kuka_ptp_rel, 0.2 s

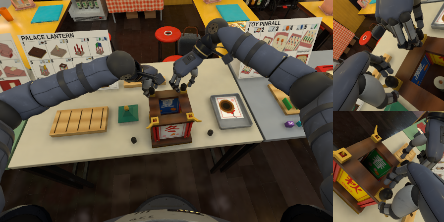R joints 72 25 -73 68 107 -81 -74, 559 -69 218, 0 0 -100, -38 92 0, 38, tips 15 21 124, 24 73 125, 6 73 125, -10 40 66, -21 39 58. L joints 64 35 -73 109 44 -72 48, 541 60 218, 0 -1 -100, -91 40 0, 37, tips 15 -21 124, 24 -73 125, 6 -74 125, -10 -40 65, -21 -39 59. Torso joints 794. Base. Head 0 56. Camera 121 0 693, 56 0 -83, 0 -100 0

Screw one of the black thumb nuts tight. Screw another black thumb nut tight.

R: PTP_REL {A1 3.66, A2 -8.64, A3 -3.94, A4 -13.76, A5 2.47, A6 -13.98, A7 -23.85}
R: GRIP(32.3)
R: SET_thumb({thumb_x 0.3, thumb_y 3.9, thumb_z -0.5})
R: SET_index({index_x 0.0, index_y -1.2, index_z 0.0})
R: SET_middle({middle_x 0.0, middle_y -2.5, middle_z -0.5})
R: SET_little({little_x -0.4, little_y 1.1, little_z 1.2})
L: PTP_REL {A1 -1.27, A2 -6.62, A3 0.28, A4 -0.67, A5 -9.93, A6 -17.38, A7 22.84}
L: GRIP(36.2)
L: SET_thumb({thumb_x -0.3, thumb_y -1.3, thumb_z 0.0})
L: SET_middle({middle_x 0.0, middle_y 1.9, middle_z -0.5})
L: SET_little({little_x 0.2, little_y 0.1, little_z 1.1})
SET_torso({t1 0.9})
